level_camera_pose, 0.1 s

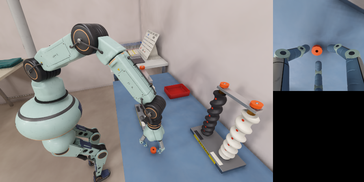R 45 575 362, -1 100 0, 100 1 8, 48, tips 0 -32 146, 28 16 146, -28 16 146. Base. Camera 619, -4 56 83, 100 7 0
R511644341499600500600501508048t500500500i500500500m500500500 B500500500

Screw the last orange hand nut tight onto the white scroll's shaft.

R511644340499600500599501510048
